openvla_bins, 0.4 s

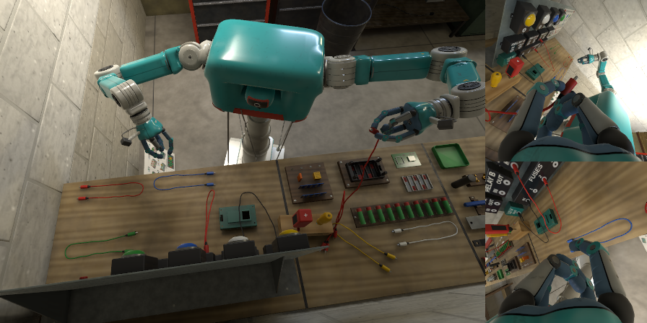R -262 -27 836, 34 78 52, -22 -47 86, 0, tips 0 22 80, 15 0 123, 0 -7 98, -15 0 123. L 347 -79 640, -93 32 19, -30 -34 -89, 0, tips 0 -22 80, 11 0 123, 0 8 98, -10 0 122. Base. Camera 1860, 1 -42 -91

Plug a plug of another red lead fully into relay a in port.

128 128 128 128 128 128 0 128 128 128 128 128 128 128 128 128 128 128 128 126 122 97 128 128 128 0 128 128 128 128 128 128 128 128 128 128 128 128 128 128 128
